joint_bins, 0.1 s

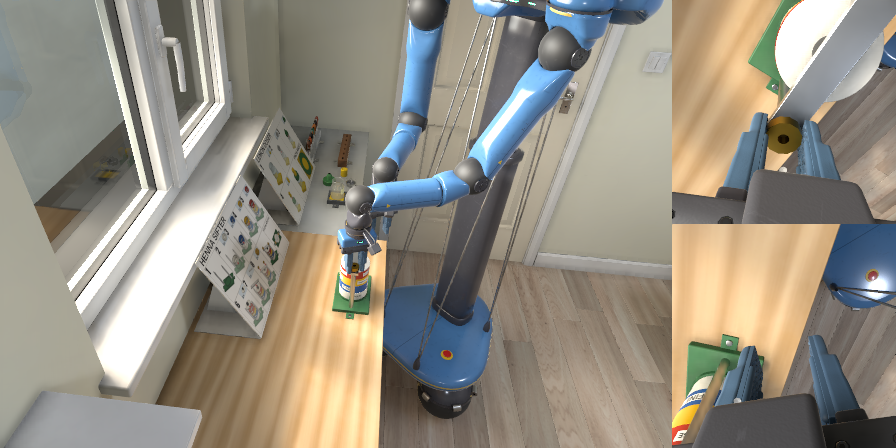R joints -30 -9 103 0 -94 140, 340 -67 133, 0 0 -100, -94 34 0, 40. L joints -19 23 71 0 -94 -94, 547 51 177, 0 0 -100, -92 39 0, 27. Torso joints 830. Base. Camera 1231 756 1076, -52 -60 -61, -78 63 4

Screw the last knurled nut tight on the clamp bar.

128 128 128 128 128 128 108 128 128 128 128 128 107 50 128 128 128 128
